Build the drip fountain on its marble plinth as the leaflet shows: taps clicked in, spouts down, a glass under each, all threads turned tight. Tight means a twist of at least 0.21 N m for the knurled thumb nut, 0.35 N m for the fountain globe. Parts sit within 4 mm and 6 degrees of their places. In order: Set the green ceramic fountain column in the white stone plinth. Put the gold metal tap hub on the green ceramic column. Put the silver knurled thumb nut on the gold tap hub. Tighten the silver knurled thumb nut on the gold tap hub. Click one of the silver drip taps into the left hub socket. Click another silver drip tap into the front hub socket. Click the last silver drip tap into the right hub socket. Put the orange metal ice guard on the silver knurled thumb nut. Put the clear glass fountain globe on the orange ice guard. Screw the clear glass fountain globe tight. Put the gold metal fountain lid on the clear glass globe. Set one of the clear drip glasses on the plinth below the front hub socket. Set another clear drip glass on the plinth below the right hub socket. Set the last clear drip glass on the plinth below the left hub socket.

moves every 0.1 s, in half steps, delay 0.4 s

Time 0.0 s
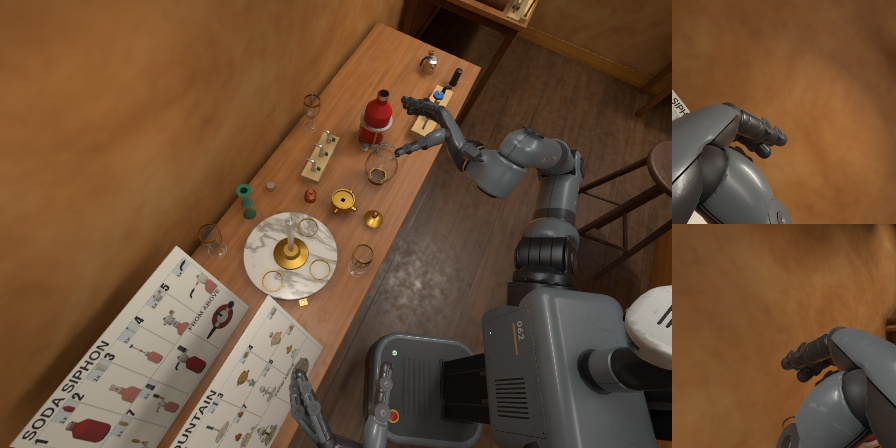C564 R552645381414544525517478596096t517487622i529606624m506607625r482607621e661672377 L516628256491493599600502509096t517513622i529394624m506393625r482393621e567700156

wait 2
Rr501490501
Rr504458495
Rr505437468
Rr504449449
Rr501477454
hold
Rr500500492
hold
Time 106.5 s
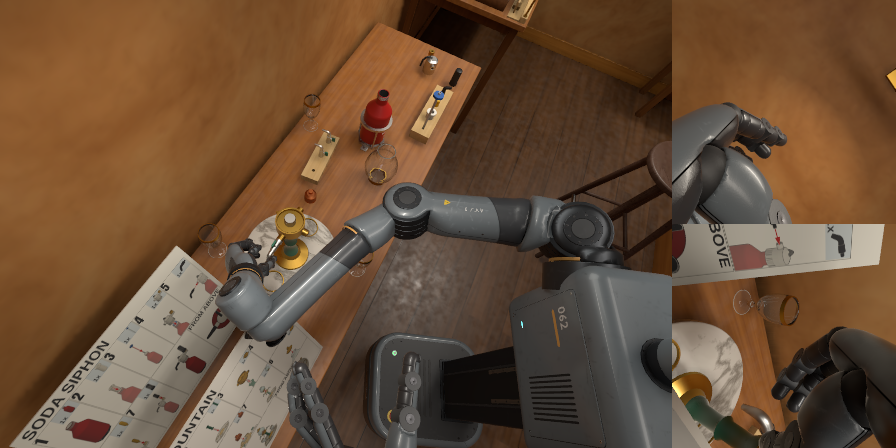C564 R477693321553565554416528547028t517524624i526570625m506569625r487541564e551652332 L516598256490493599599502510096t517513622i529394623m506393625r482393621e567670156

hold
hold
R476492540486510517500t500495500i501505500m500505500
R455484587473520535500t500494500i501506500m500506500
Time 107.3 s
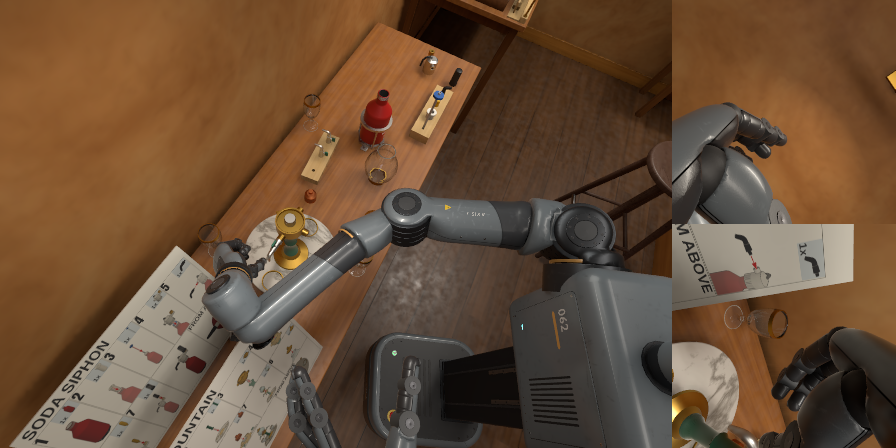C564 R471690323549573547416524549033t517522624i526571625m506572625r487540567e549649327 L515598255490493599599502510096t517513622i529394623m506393625r482393621e567670156

R523508604480540535500
R531514603483542532500
R539518599485544532500
R544520596485544532500
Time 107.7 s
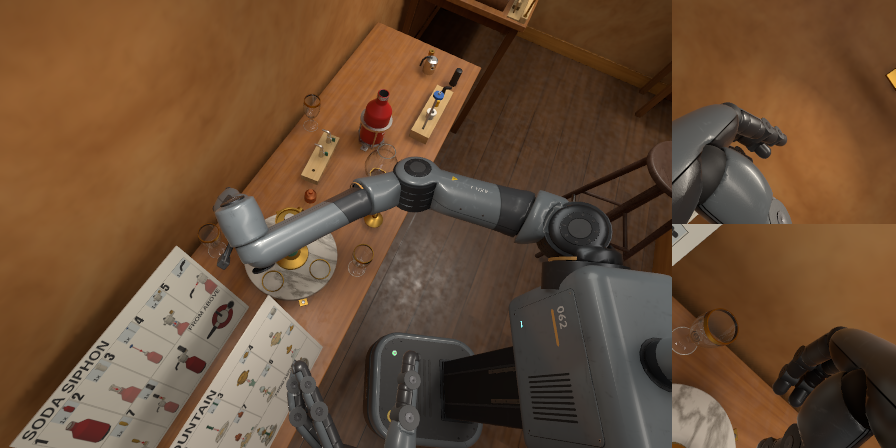C564 R468690348533592521425512566040t517519624i526575625m506575625r487540567e556650346 L515598256490493599600502510096t517513622i529394623m506393625r482393621e567670156

R548520591488544531500
R553522588492546529500e574518548
R559526584494546531500e577516545
R564530583495546532500e579518539
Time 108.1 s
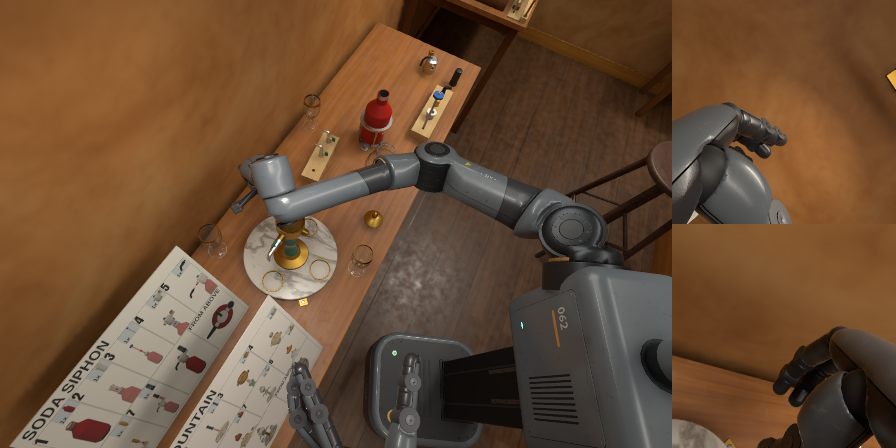C564 R474694369511599502448504585040t517519624i526575625m506575625r487540567e569656362 L515598256490493599600502510096t517513622i529394623m506393625r482393621e567670156

R567534583498546532500e582518531
R570536583501546531500
R575542579501546531500
R579550577503546532500
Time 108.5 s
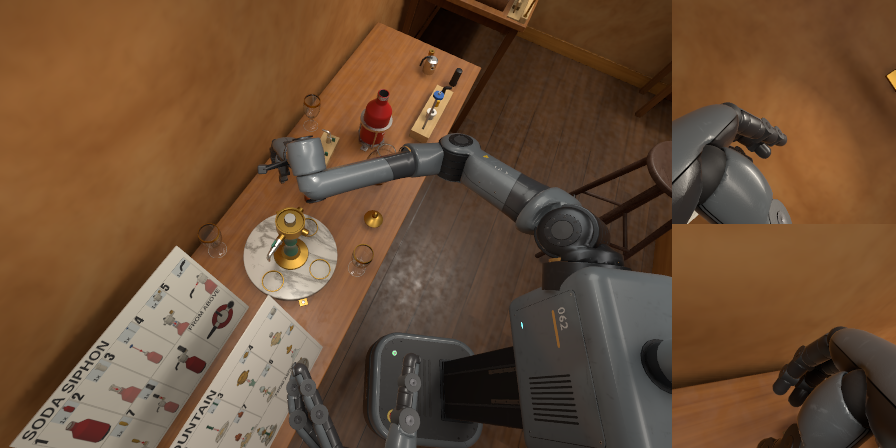C564 R486699388486599497480500598040t517519624i526575625m506575625r487540567e586660373 L516598255490493599600502510096t517513622i529394623m506393625r482393621e567670156

R580558576505546532500
R580566570508544532500e567524499
R579574562511540531500e562526492
R572574551511536529500e552540479
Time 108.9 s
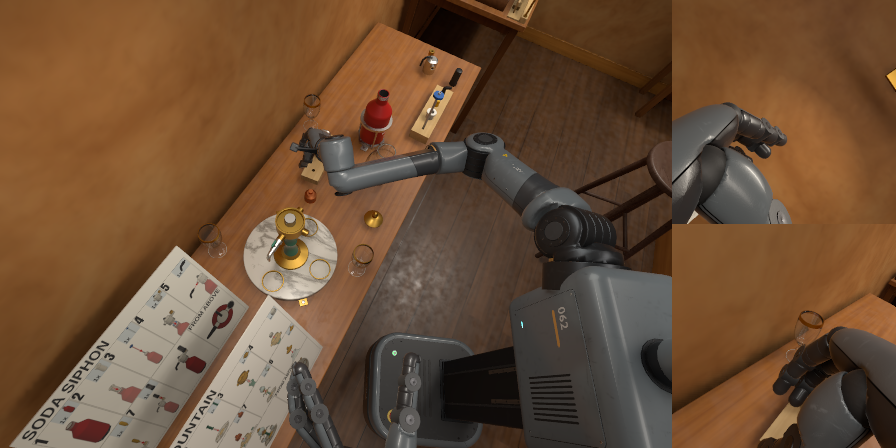C564 R501707406463593507515498599040t517519624i526575625m506575625r487540567e604664379 L516598256490493599600502510096t517513622i529394623m506393625r482393621e567670156

R546548529506522518500e529536479
R517518508502508507500e510516490
hold
hold
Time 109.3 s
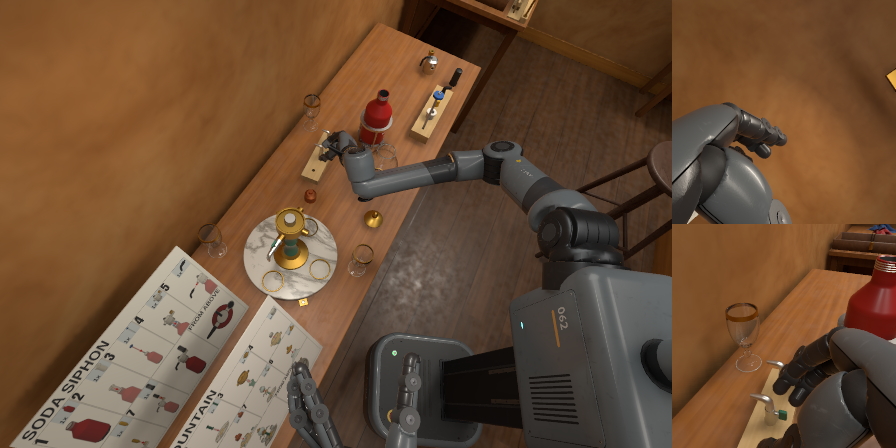C564 R519722421447580528545499589040t517519624i526575625m506575625r487540567e620670378 L516598256490493599600502510096t517513622i529394623m506393625r482393621e567670156

hold
hold
R489526527500502500500t500506500i500495500m500494500
R476552550
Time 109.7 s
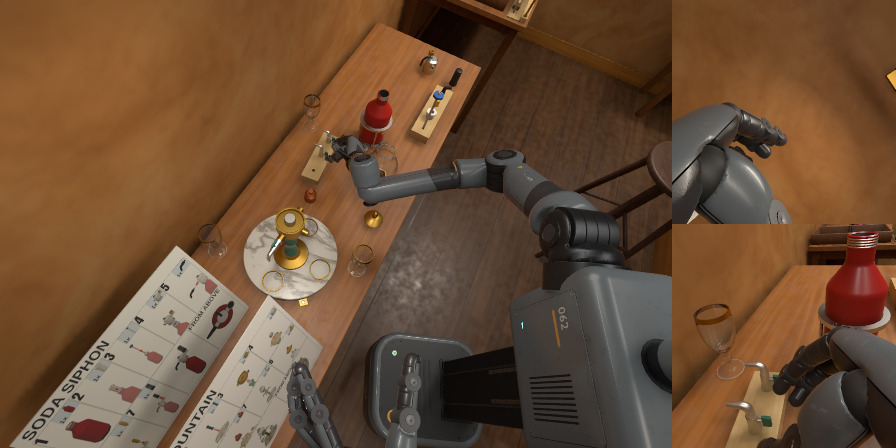C564 R523726424445577533551500586040t517519624i526575625m506575625r487540567e624674376 L516598256490493599599502510096t517513622i529394623m506393625r482393621e567670156

R471558546i500495500
R473548535501500498500t500506499i500497499m500497499r500500499
R477536523t500501500i500498500m500499500r500499500
R483526512500500500500t500506499i500497500m500496499r500500499
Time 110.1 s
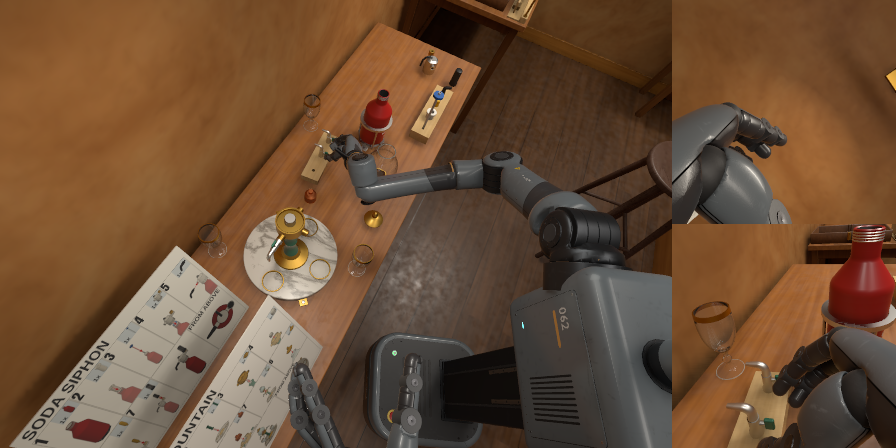C564 R521729427445577533552500586035t517521624i526572625m506572625r487540567e622675375 L516598255490493599599502510096t517513622i529394623m506393625r482393621e567670156

R492514504t500499500i500500501m500501500r500500501
Ri500501500m500501500
R500500500t500497501i500501500
hold
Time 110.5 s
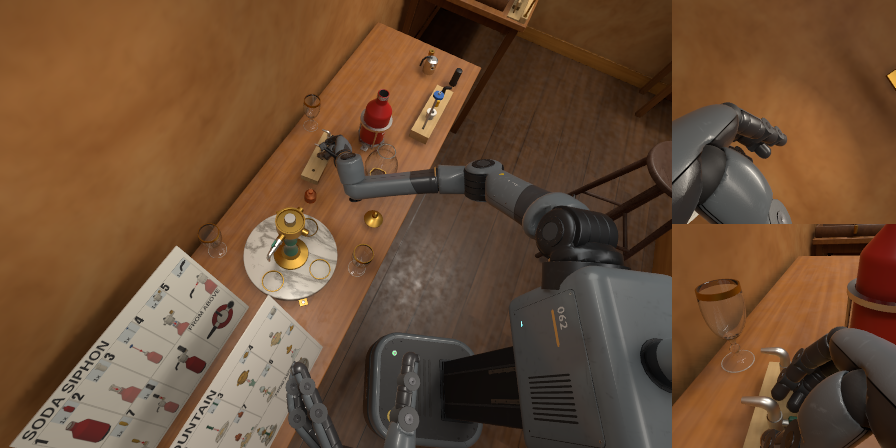C564 R516739434446577534552499586026t517526623i525568624m506568625r487540567e612679371 L515598256490493599599502510096t517513622i529394623m506393625r482393621e567670156

Rt500502500i500497500m500498500
Rt500506500i500495500m500495500
Ri499495500
Rt500504500i499495500m500495500
Rt500504500i499495500m500495500
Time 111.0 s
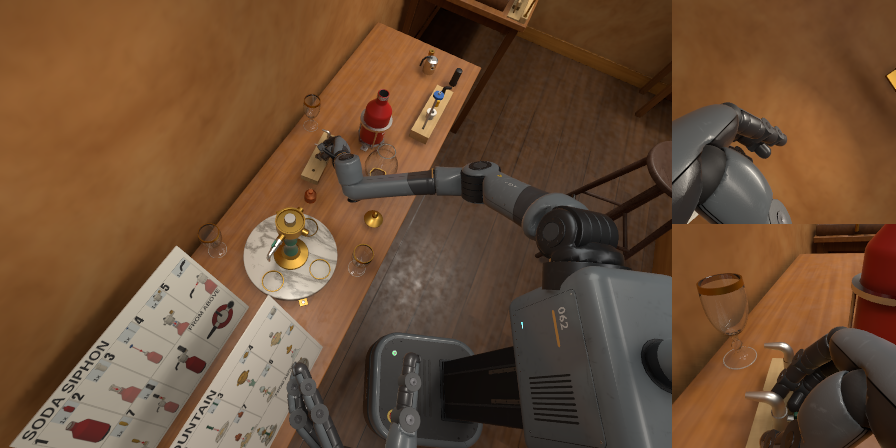C564 R515740435446577534552499586027t517525624i525568625m506569624r487540567e610680370 L516598256490493599599502510096t517513622i529394623m506393625r482393621e567670156

Rt500504500i499494500m500495500
Rt500504500i499494500m500495500
Ri500498500m500495500
Rt500503499i500498499m500499499r500500499
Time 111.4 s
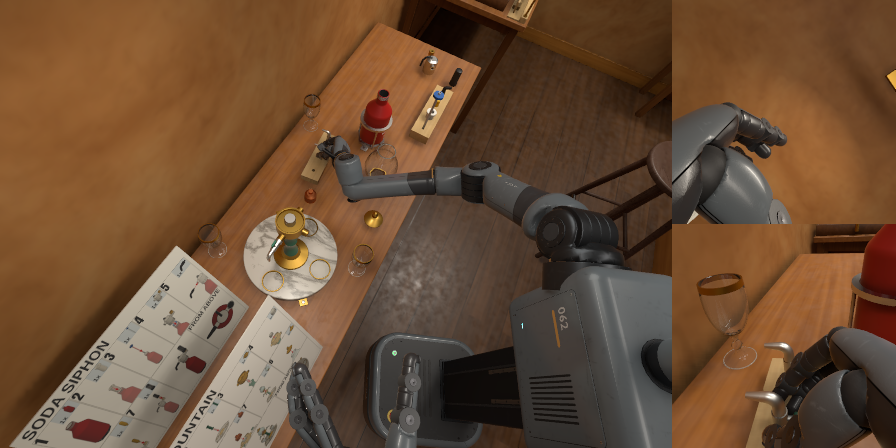C564 R515740435446577534552499586016t517531624i525563625m506563624r487540567e610680370 L516598256490493599599502510096t517513622i529394623m506393625r482393621e567670156

Rt501507497i500496498m500498498r500500498
Rt501508497r500500497
Rt501507498r500500497
Ri500496499r500500497
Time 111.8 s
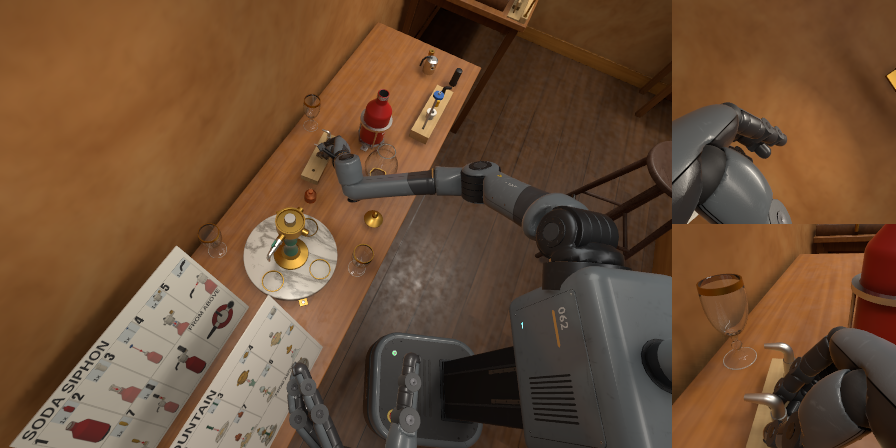C564 R515740435446577534552499586009t517533624i525558625m506558625r487540567e610680370 L516598256490493599599502510096t517513622i529394623m506393625r482393621e567670156

Rr500500497
Rm500497499r500500497
Rt501507498r500500497
Ri500495498r500500497
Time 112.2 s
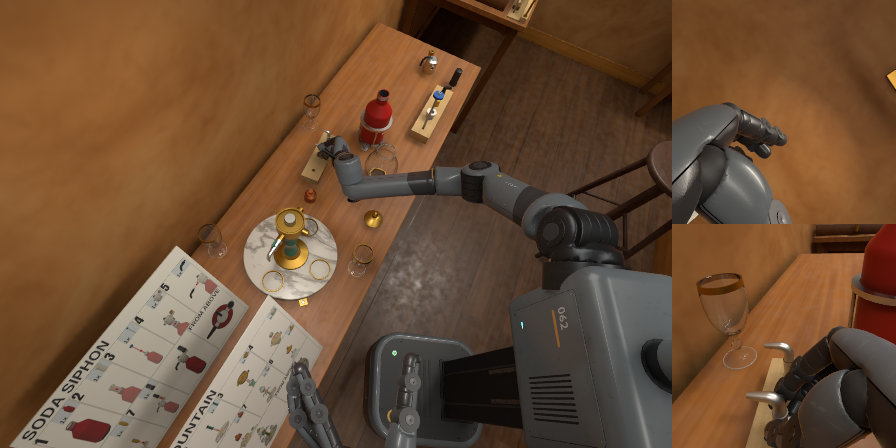C564 R515740435446577534552499586008t517534623i525558625m506559624r487540564e610680370 L516598256490493599599502510096t517513622i529394623m506393625r482393621e567670156

R500496500
R500490500r500501498
R500486500
R500482500e503488510
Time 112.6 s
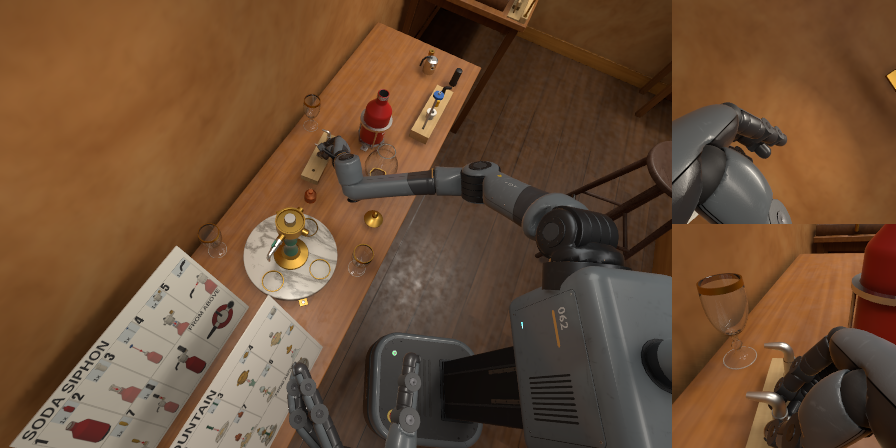C564 R515740435446577534552499586008t517534623i524558625m506558624r487540560e610680370 L516598256490493599599502510096t517513622i529394623m506393625r482393621e567670156

R500478500t501508498r500501499
R500474500
R501480498
hold
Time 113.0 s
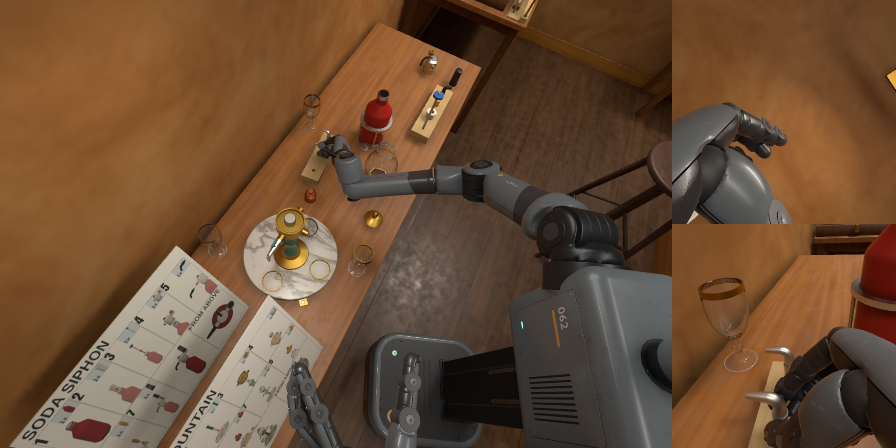C564 R515739435446577533552499586008t517534623i524558624m506558624r487541558e610680371 L516598256490493599599502510096t517513622i529394623m506393625r482393621e567670156

R500498500
hold
hold
R507480491508478496500t501514496i499492498m500494498
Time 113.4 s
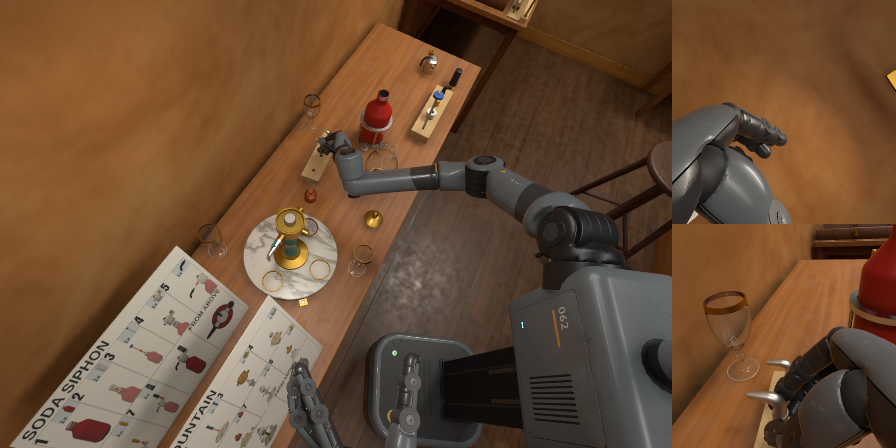C564 R515734435446577534552499586007t517534623i524558624m506558624r487542557e612677373 L516598256490493599599502510096t517513622i529394623m506393625r482393621e567670156

R514460478515456491500t502522492i499488496m500490496r500500501
R518452471519448489500t503524490i499486495m500489494r500501500
R515452468520448490500t503525490m500488494e564438535
R510456467521448489500e555432530
R507460465523448490500i499486494e547432524
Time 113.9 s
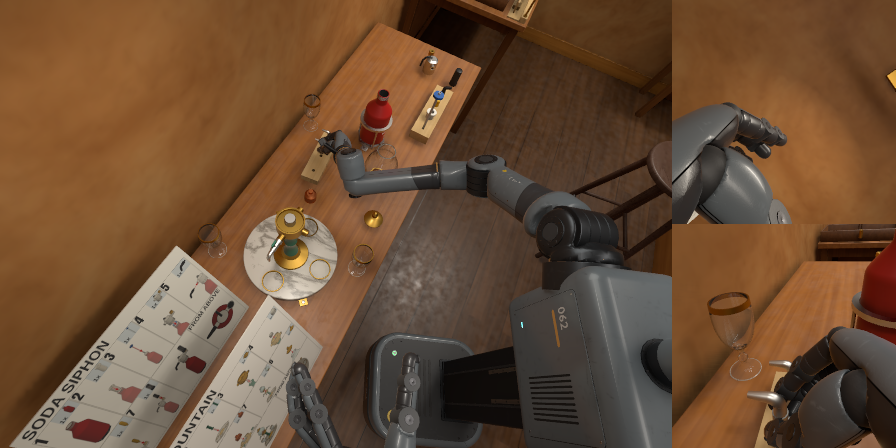C564 R515732434445577532546497589007t517535623i524558625m506558624r487542557e614676374 L515598256490493599599502510096t517513622i529394623m506393625r482393621e567670156

R504462462523448490500t504524490r500500499
R502464458525450491500
R499466456527450491500
R497470455527450491500
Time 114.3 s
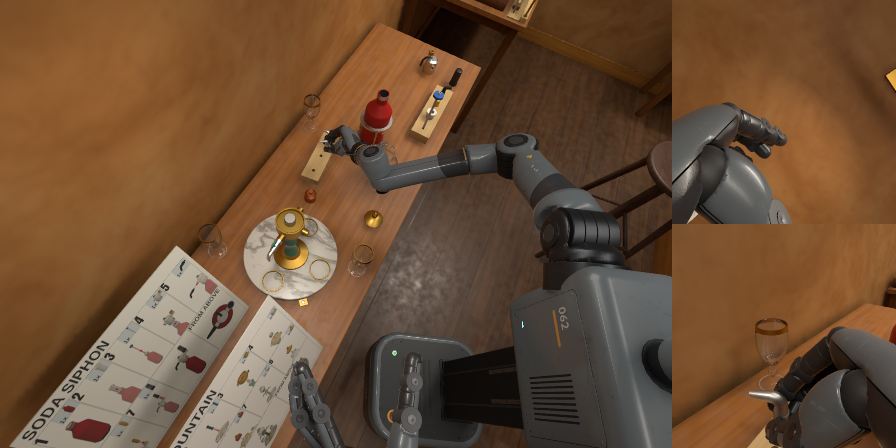C564 R518722427441578521508480598005t516536623i524557625m506558624r486543557e629664381 L516598256491493599600502510096t517513622i529394623m506393625r482393621e567670156

R496472454527452491500e516458505
R495476451529452492500e513470503
R494478449532452492500e521498496 L500500500
R494480449533454493500e525522491
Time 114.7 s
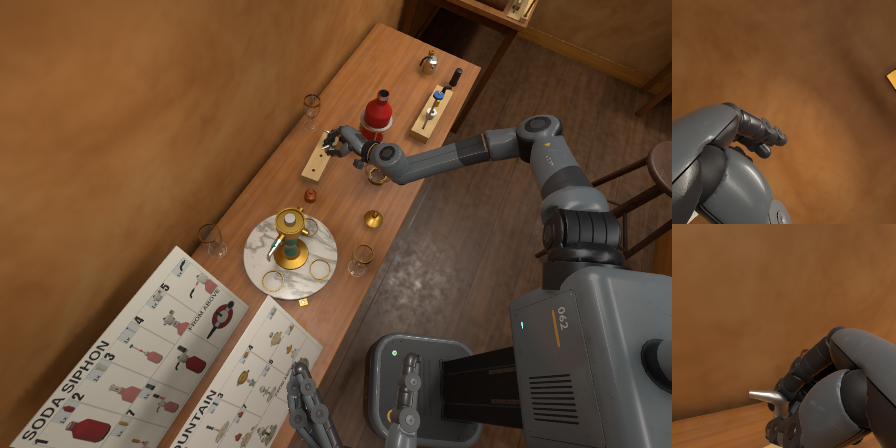C564 R518714418441580514470462588005t516536623i524557625m506558624r486543556e636652384 L516598256490493599600502510096t517513622i529394623m506393625r482393621e567670156

R495482448535456494500e525522491
R496484444535456494500e520524490
R496486441536456496500e524538486
R498488438538458497500e527558478
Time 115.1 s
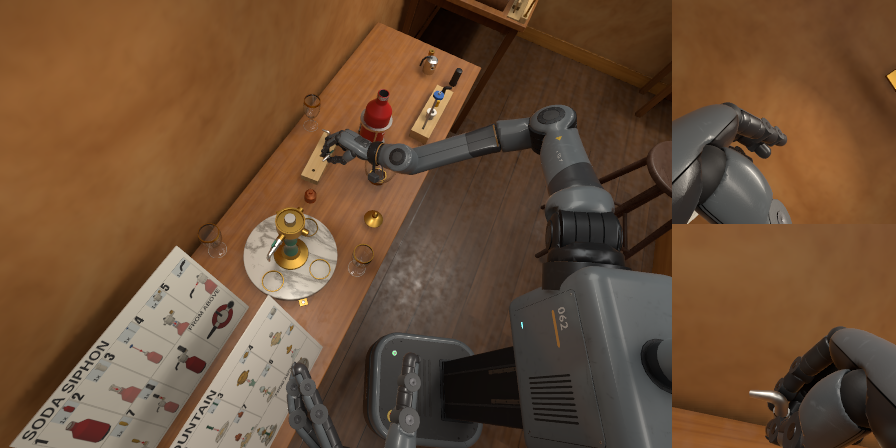C564 R516709407443581511439449561005t516536623i524557625m506558624r486543556e639646384 L515598256490493599599502510096t517513622i529394623m506393625r482393621e567670156

R499488436538458497500
R501486434538460497500
R504488430540462498500
R505488422541462499500e511550470
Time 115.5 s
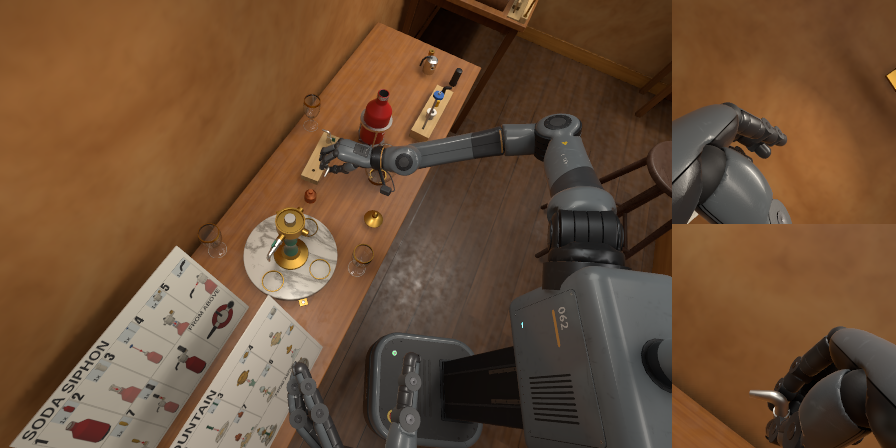C564 R515706394443581514422442522005t516536623i524557625m506558624r486543556e644651382 L516598256490493599599502510096t517513622i529394623m506393625r482393621e567670156

R505488415542462498500e505514491
R506488411542462498500e496482512
R506488405542462498500e485456529
R503486398542464498500e474456530
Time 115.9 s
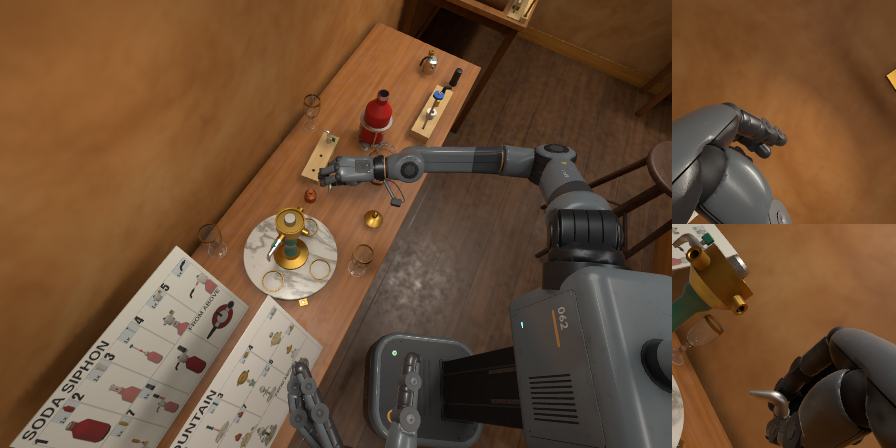C564 R516704380441578521419445480005t516536623i524557625m506558624r486543556e649668374 L516598256490493599600502510096t517513622i529394623m506393625r482393621e567670156

R500486393541466496500e465488516
R496488395538468497500e457512507
R491488414532472497500
R489492436522480497500
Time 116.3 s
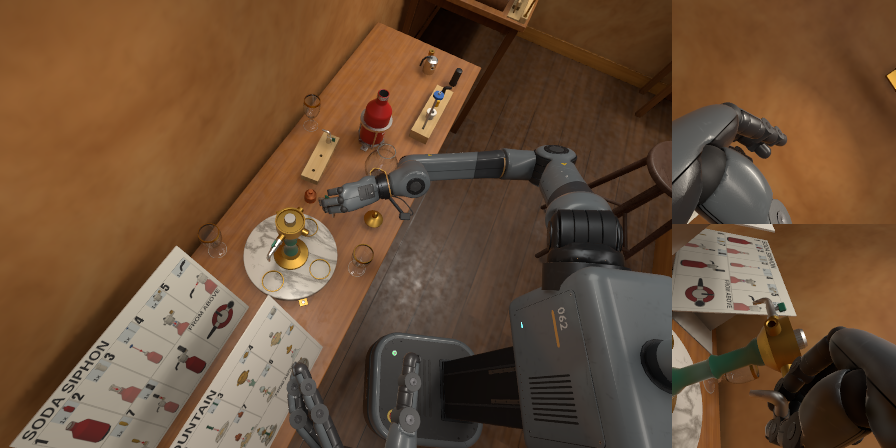C564 R516701361436571528430460442005t516536623i524557625m506558624r486543556e649665376 L516598256490493599599502510096t517513622i529394623m506393625r482393621e567670156

R494496465511488499500
hold
hold
hold
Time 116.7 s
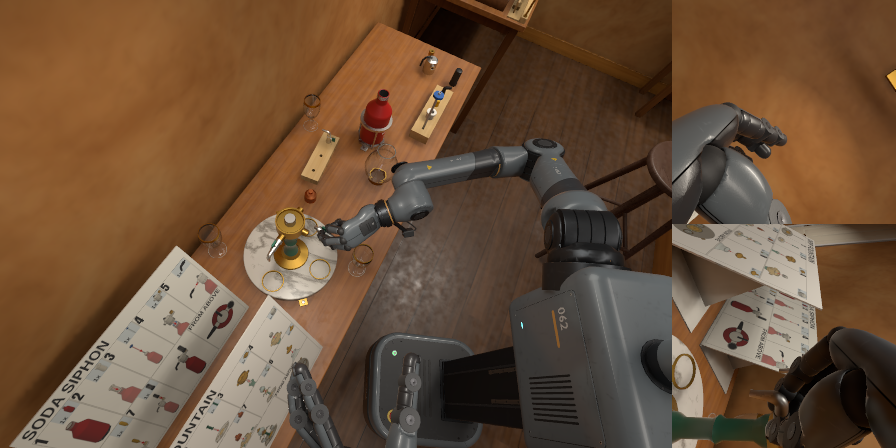C564 R515698339430564532446482418005t516536623i524557625m506558624r486543556e640665378 L516598255490493599599502510096t517513622i529394623m506393625r482393621e567670156

hold
R496502502501500506500
R493504502503500512500
R495504503504500511500
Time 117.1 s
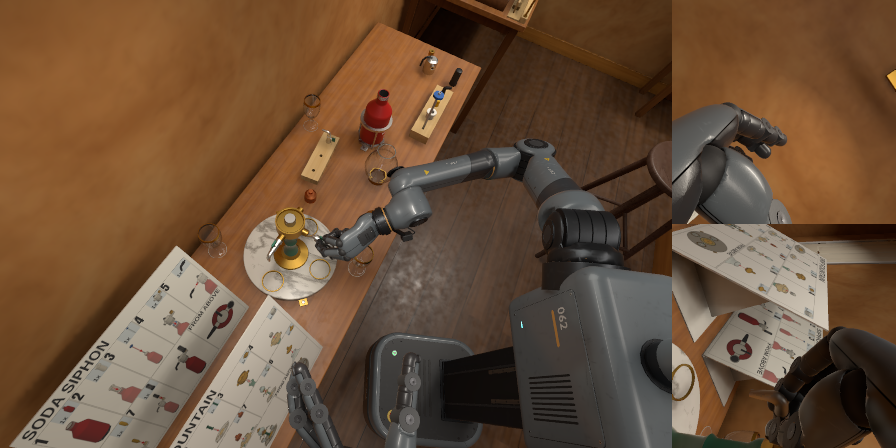C564 R514698335429563532450486414005t516536623i524557625m506558624r486543556e637666379 L516598256490493599599502510096t517513622i529394623m506393625r482393621e567670156

R493504505504500508500
R493502505
R492500504
R492500504
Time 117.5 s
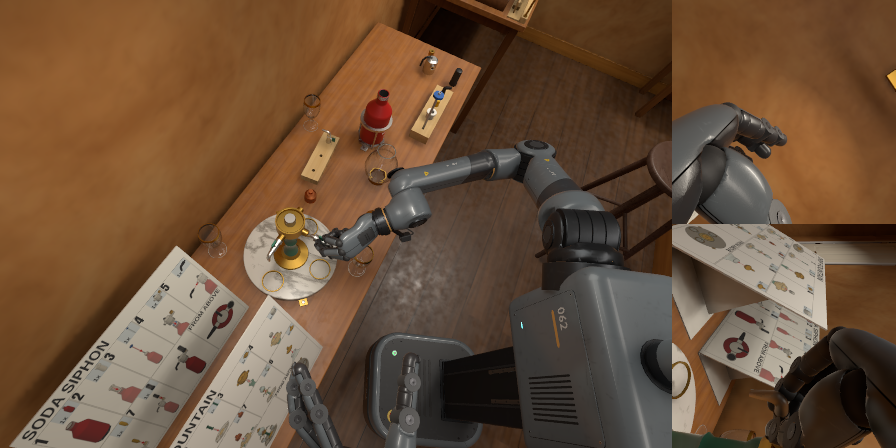C564 R513698335426560532451485414005t516536623i524557625m506558624r486543556e638667378 L515598256490493599599502510096t517513622i529394623m506393625r482393621e567670156

R491500505
R491500505e489490507
R493500505
R496500505
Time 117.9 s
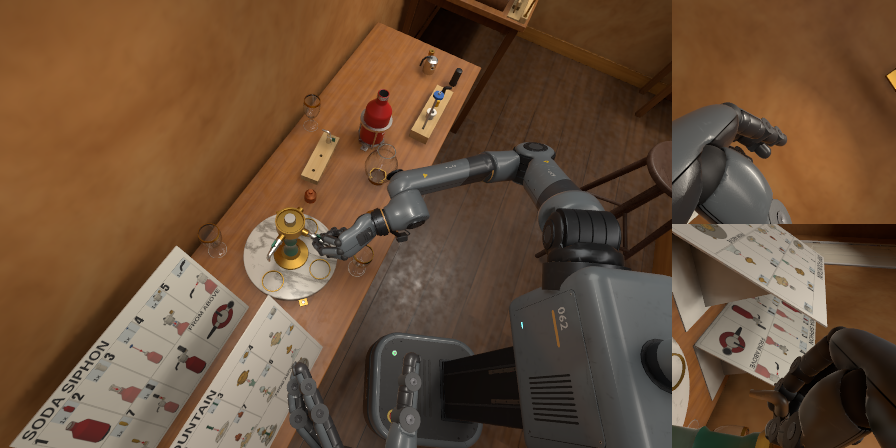C564 R511699336424556533451485414005t516536623i524557625m506558624r486543556e637668378 L516598256490493599599502510096t517513622i529394623m506393625r482393621e567670156

R499500502
hold
hold
hold
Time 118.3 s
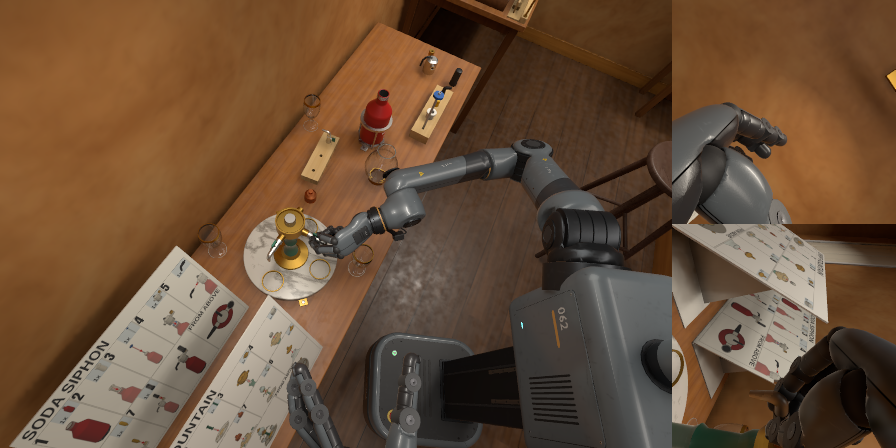C564 R509699337424556533451485414005t516536623i524557625m506558624r486543556e635667379 L516598256490493599599502510096t517513622i529394623m506393625r482393621e567670156

hold
R499500502
R493500505503500500500t505524490m500487493
R489500507
R487500510
R483500512
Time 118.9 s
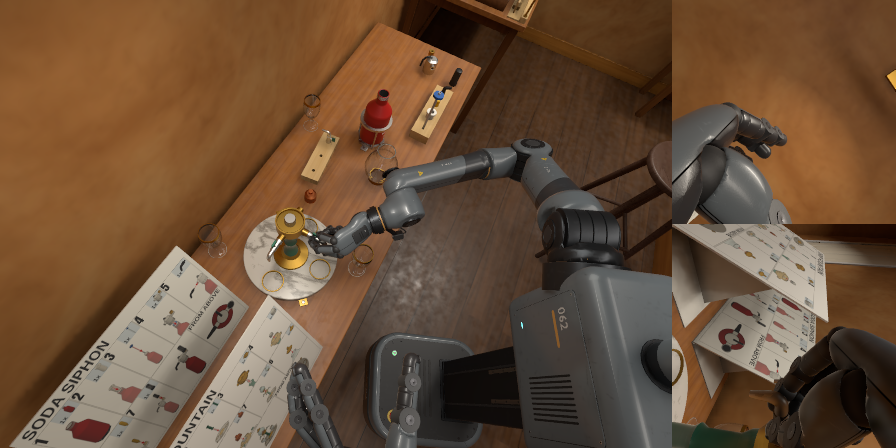C564 R509699337424556533451485414005t516536623i524557625m506558624r486543556e635666379 L516598256490493599599502510096t517513622i529394623m506393625r482393621e567670156

R482500514
R478500516
R496502505t502524490i499486495m500489495
hold
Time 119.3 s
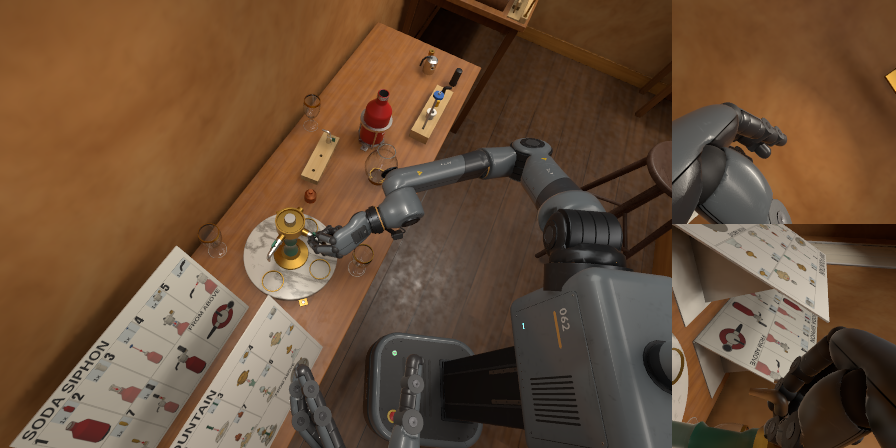C564 R509698337424556533452486414005t518536623i524557625m506558624r486543556e634666379 L516598255490493599599502510096t517513622i529394623m506393625r482393621e567670156

hold
hold
R495502503
hold
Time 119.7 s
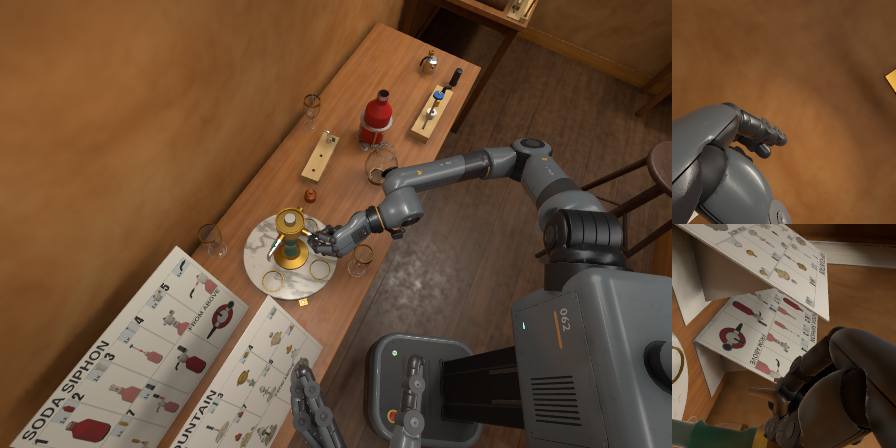C564 R509698337424556533452486414005t518536623i524557625m506558624r486543556e634666379 L516598255490493599599502510096t517513622i529394623m506393625r482393621e567670156

R498502503
R502500501
R507500498
R512502494
